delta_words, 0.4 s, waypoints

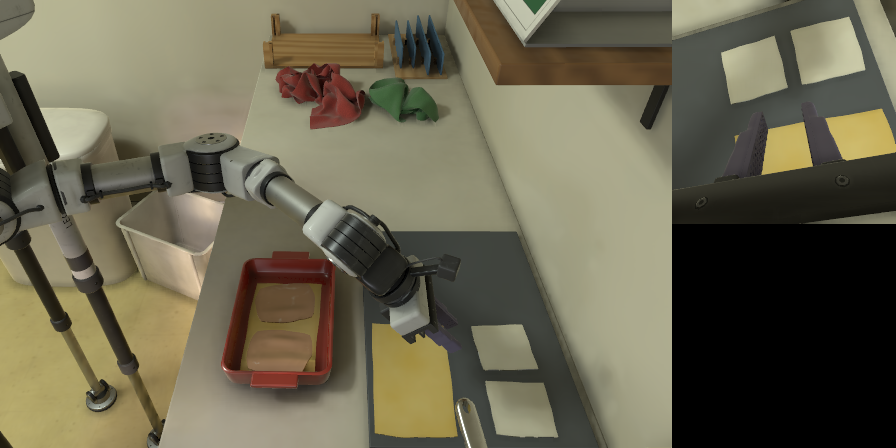R 165 630 496, 65 76 -3, -4 0 -100, 33. Base. Camera 1604, 0 65 76, 100 0 0

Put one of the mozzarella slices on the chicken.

R right 103 down 29 near 49 tipright 1 B500500500
